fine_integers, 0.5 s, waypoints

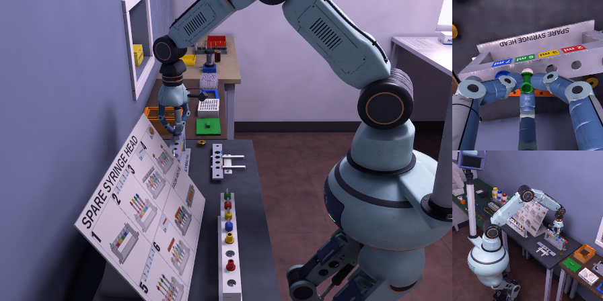R 492 -235 927, -1 0 -100, 69 73 -1, 11, tips 0 -14 146, 11 6 147, -12 6 147. Base. Camera 401 823 1452, -5 -87 -49, -100 5 1
49213,-23480,92720,-11600,-29109,65,1067,0,-1424,14635,1077,640,14659,-1155,647,14666,0,0,0

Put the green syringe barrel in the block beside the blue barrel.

49237,-23483,91242,-11623,-29170,-55,544,0,-1359,14575,995,608,14615,-1053,598,14614,71,-57,0
